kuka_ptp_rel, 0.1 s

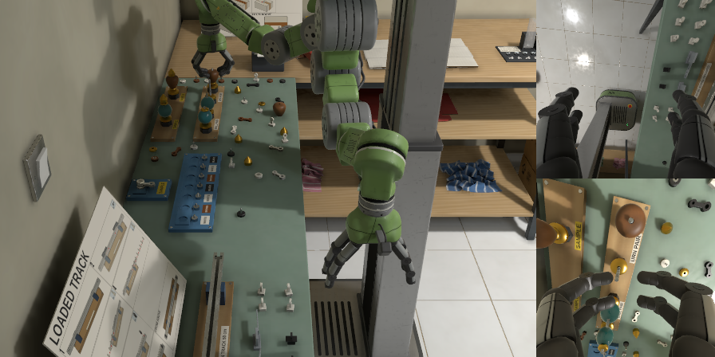R joints 42 2 47 60 126 141 -110, 419 -503 112, 0 0 -100, -97 -23 0, 29, tips 19 -23 130, 18 22 130, -18 23 130, -18 -22 131. L joints 94 -31 92 55 111 158 -160, 54 565 210, 0 0 -100, 100 7 0, 126, tips 18 74 147, 18 -74 147, -18 -74 147, -18 74 147. Torso joints 744. Base. Camera 230 1458 1016, 1 -83 -56, -100 0 -1

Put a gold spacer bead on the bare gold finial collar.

R: PTP_REL {A1 0.57, A2 -0.37, A3 -0.29, A4 1.11, A5 -1.02, A6 1.45, A7 5.79}
R: GRIP(29.1)
